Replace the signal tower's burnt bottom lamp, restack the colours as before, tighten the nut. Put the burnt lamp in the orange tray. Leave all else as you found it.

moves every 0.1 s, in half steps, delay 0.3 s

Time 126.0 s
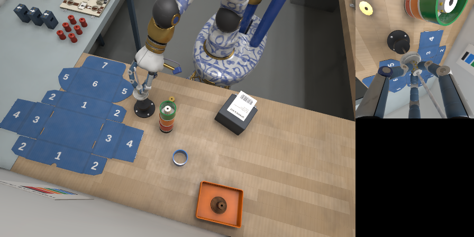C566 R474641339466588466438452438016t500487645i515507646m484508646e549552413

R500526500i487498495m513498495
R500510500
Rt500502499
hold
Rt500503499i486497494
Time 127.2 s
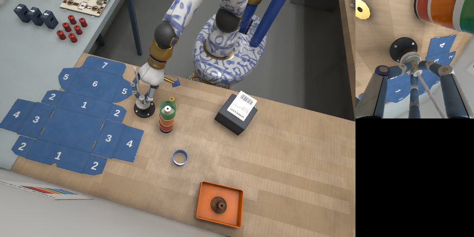C566 R474656339466588466438452438022t500484644i517509646m481510646e544554407

Rt500492502i505503501m495503501
Rt500492502i504503501m495503501
Rt500493501i504503500
Rt500493501i504503501m496503501
Rt500493500i504503500m496503500
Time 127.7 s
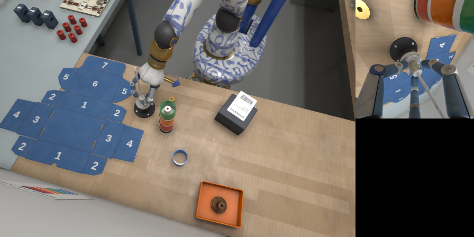C566 R474656339466588466438452438038t500474645i523513647m475514647e544554407

Rt500493500i504503500m496503500
R501496501t500494500i504502500m496502500
R509480508500498500500i505502500m496502500
R516462515500496500500i505503500m496502500
R522442523500492500500i505503500m496502500
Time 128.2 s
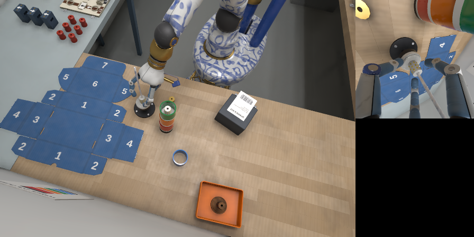C566 R474656339466588466438452438055t500463646i529517647m469518647e544554407

R528428526501490499500i505503500m496503500
R536424517501490499500i505503500m496503500
R542430499501490499500i505503500m496502500
R550446470501488499500i505503500m496502500
R555460444501488499500i504503500m496502500
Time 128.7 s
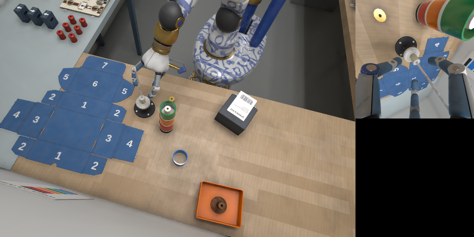C566 R479643344469588464442452434066t500461646i536521647m464521647e550551417

R557474425501488499500i504502499m496502499
R558482415501488499500i503502499
R558484409501490499500m498501499
R559484410500490500500
R559486410500488500500
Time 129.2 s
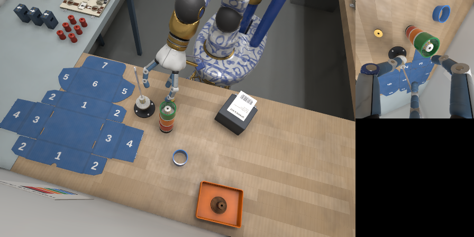C566 R494631332473588462449453428075t500461646i542524647m458524647e555550421

R558488412500488500500
R551500419500488500500
R542516429500488500500
R525540444499488499500
R510564460499488499500
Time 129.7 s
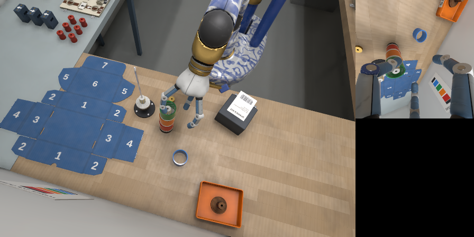C566 R510628309477589461456455422077t500461646i544525646m457525646e552552409

R499578475500488500500
R497584480500488500500
R494586483501488499500
R492584485501488499500
R493568488500492500500
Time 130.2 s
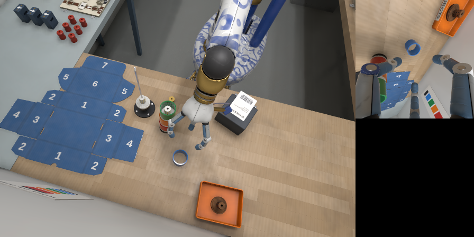C566 R514643297482590459464456418077t500461646i544525646m457525646e549556396

R497550492500494500500
R500526494
hold
hold
hold
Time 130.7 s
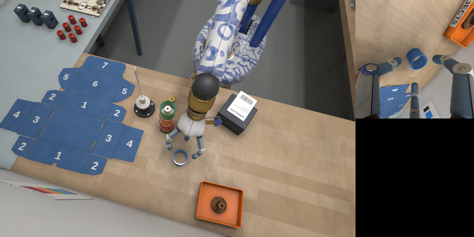C566 R513661293486590459471457415077t500461646i544525646m457525646e544562387

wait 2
R497510494t500504500i496497500m504498500
R494524489
R494534483t500504500i496497500m504497500
R494538480t500504500i496498500m504498500
R495534485t500504500i496498500m504498500
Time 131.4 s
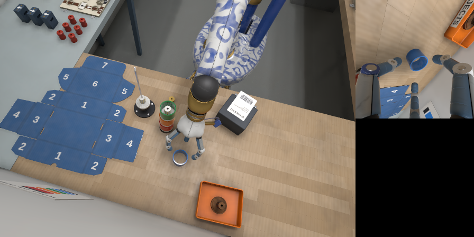C566 R513662293486590459471456415076t500461646i543525646m457525646e543563385

R495526487t500504500i496498500m504498500
R497512494t500504500i496498500m504498500
Rt500504500i496498500m504498500
Rt500504500i496498500m504498500
R500500500t500504500i496498500m504498500
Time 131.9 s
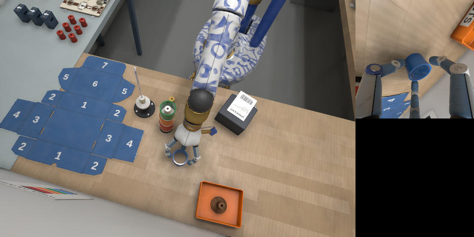C566 R511670289486590459470457415062t500468646i537521646m463521646e541567379

Rt500501500i501500500m499500500
Rt500503499i495497499m505497499
R501496501t500507497i489494497m511493497
R501476501t500510496i485491495m515491495
R497452503i486492496m514492496
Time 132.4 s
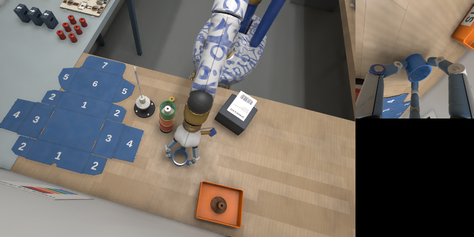C566 R511671288486590459470456415055t500473646i534520647m466520647e540568379

R489428514500502500500i487493496m514493496
R481414529500506500500i487494497
R472406542500510500500
R466406548501512499500
R465408549501514499500
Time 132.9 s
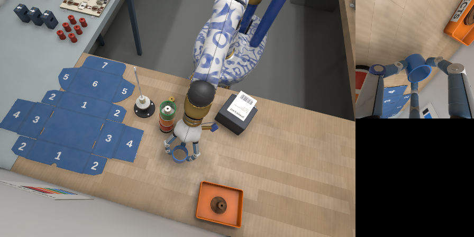C566 R510660290485590459470456415051t500474646i532518646m468518646e541564383

R465408549501514499500
R465406552503514500500
R465408552503514500500
R463408551503514500500
R463408551503514500500
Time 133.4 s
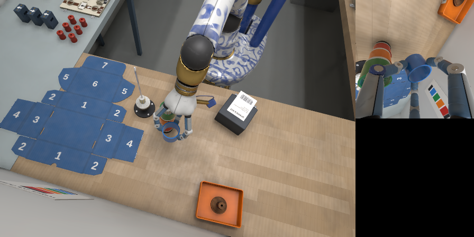C566 R501635303482590461460457419051t500474646i532518646m468518646e545556398

R466408551501514499500
R465408552501514499500i486495496m514494496
R462410552503514500500
R458418557503514500500
R451436569500516500500
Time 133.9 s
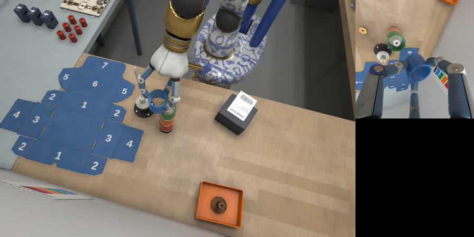C566 R492610317478591465450458424051t500474646i532518646m468518646e548553408

R447458577500514500500
R453488568501514499500
R462516552503514500500
R477546533503510500500
R489570517501506499500
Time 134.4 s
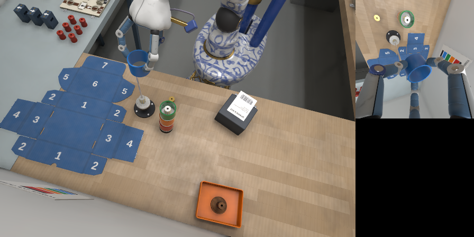C566 R479593334474591468441459431051t500474646i532518646m468518646e549552414

R495586506500504500500
R499592501
R501594501
R500594500m515495496
R500594500
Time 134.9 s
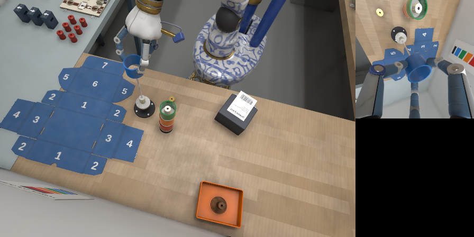C566 R475610340472592471436460435051t500474646i532518646m468518646e550551416

R500592500
R500592500
R500590500
R500574500
R501554501
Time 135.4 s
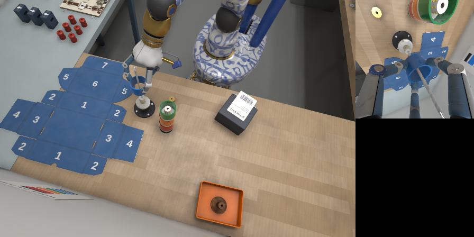C566 R475635340472592471436460435051t500474645i532518646m468519646e548552414

R501528501
hold
hold
hold
hold
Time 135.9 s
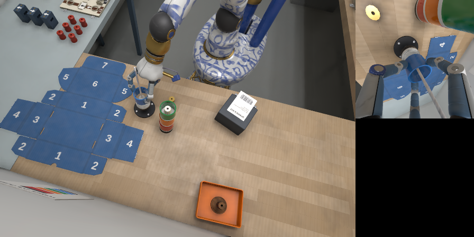C566 R475650340472592472435460435051t500474645i532518646m468519646e544553409

R499510499
R500522497499498501500
R501528499
R501524501499500501500
R500518500
R500512500
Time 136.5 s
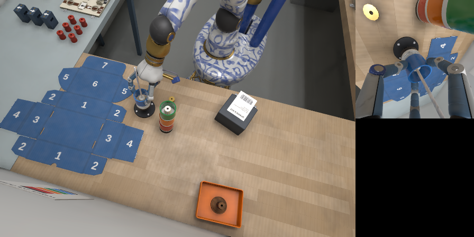C566 R475653340472591471436459435051t500474645i532518646m468519646e543554408

R500506500t500508497i485495496
hold
hold
Rt500494500i507504501m493504501
Rt500495499
Rt500495499i507504501m493504501
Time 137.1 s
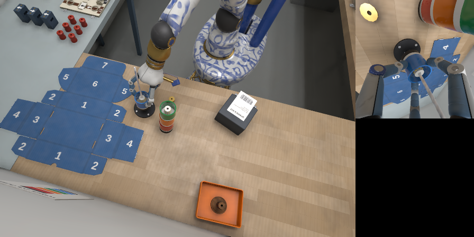C566 R475656340471591471436459435051t500475645i532519646m468519646e542554407

Rt500492500i507503500m494504500
Rt500490502i506503500m494503500
hold
Rt500495501
hold
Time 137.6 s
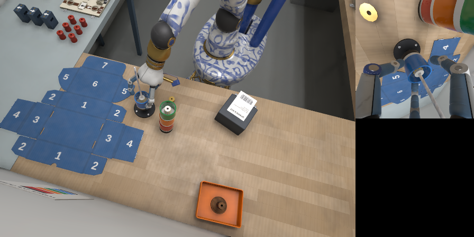C566 R475657340471591471436459435069t500466645i541523647m460524647e542554407

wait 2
R510484512500498500500
R523464525499494501500
R536446531499490501500
R546438527499488501500
R555438505499486501500
